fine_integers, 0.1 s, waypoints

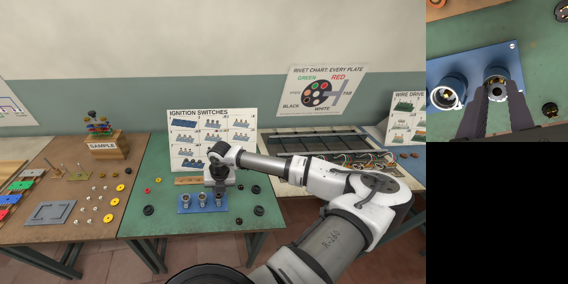R 639 -45 69, 0 0 -100, 1 -100 0, 22. Base. Camera 254 -4 684, 75 -4 -66, -5 -100 0
63939,-4508,6943,-31412,-120,-34,2248,0,0,0

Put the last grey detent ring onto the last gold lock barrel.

63868,-4494,6607,-31398,40,-101,3348,1,-11,0
